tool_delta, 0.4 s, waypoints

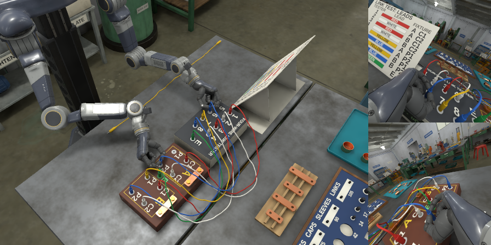R -87 982 586, 77 48 -42, -47 -3 -88, 0, tips 17 36 106, 20 57 107, 7 45 63, -10 43 55, -22 42 50. L 106 958 833, 7 50 -86, -100 3 -6, 0, tips 17 -36 106, 19 -57 107, 6 -45 63, -10 -43 55, -22 -42 50. Base. Camera 1058, 0 78 62, 100 1 0

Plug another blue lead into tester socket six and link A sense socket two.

R495502499500498497499t502518490i503483488m500500500r500500500l501499501 L497499501500500500500t499483490i503519485m500500500r500500501l501501500 B501499500
